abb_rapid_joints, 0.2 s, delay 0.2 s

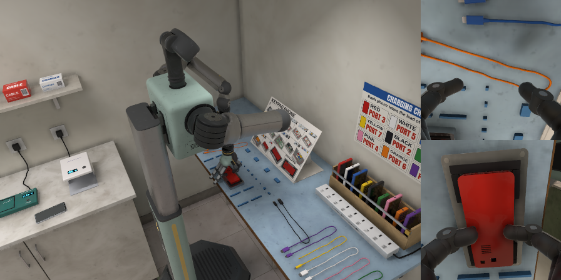R joints 74 -5 -118 108 -69 -23 22, 263 49 879, -1 0 -100, -100 0 1, 26, tips 0 -23 128, 23 99 132, 0 21 130, -23 99 132. L joints 88 59 -122 120 -61 -17 -33, 379 299 924, 0 0 -100, 100 -1 0, 64, tips 0 42 140, 23 -103 129, 0 -39 141, -23 -103 129. Torso joints 882. Base. Camera -286 -1141 2066, 29 75 -59, 90 -43 -10
T_ROB_R: MoveAbsJ [74.2,-4.5,-118.0,107.6,-68.8,-22.8,21.8], vmax, fine, tool0;
T_ROB_R: g_MoveTo 26.4;
T_ROB_R: Set_thumb [0.0,-23.2,127.9];
T_ROB_R: Set_index [23.0,99.1,132.2];
T_ROB_R: Set_middle [0.0,21.0,129.7];
T_ROB_R: Set_ring [-23.0,99.0,132.3];
T_ROB_L: MoveAbsJ [88.3,58.9,-122.3,120.3,-60.6,-17.5,-33.2], vmax, fine, tool0;
T_ROB_L: g_MoveTo 63.6;
T_ROB_L: Set_thumb [0.0,41.9,139.8];
T_ROB_L: Set_index [23.0,-102.5,129.0];
T_ROB_L: Set_middle [0.0,-39.4,140.9];
T_ROB_L: Set_ring [-23.0,-102.5,129.0];
Set_torso [882.2];
Set_base [0.0,0.0,0.0];

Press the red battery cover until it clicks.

T_ROB_R: MoveAbsJ [75.2,-4.4,-116.8,109.2,-70.1,-21.9,23.2], vmax, fine, tool0;
T_ROB_R: g_MoveTo 29.0;
T_ROB_R: Set_thumb [0.0,-24.3,130.0];
T_ROB_R: Set_index [23.0,103.2,128.4];
T_ROB_R: Set_middle [0.0,22.9,131.7];
T_ROB_R: Set_ring [-23.0,103.6,127.9];
T_ROB_L: MoveAbsJ [88.3,58.9,-122.3,120.4,-60.6,-17.4,-33.2], vmax, fine, tool0;
T_ROB_L: g_MoveTo 63.8;
T_ROB_L: Set_thumb [0.0,41.2,139.0];
T_ROB_L: Set_index [23.0,-102.3,129.0];
T_ROB_L: Set_middle [0.0,-39.5,140.8];
T_ROB_L: Set_ring [-23.0,-102.3,129.0];
Set_base [0.0,-0.1,0.0];
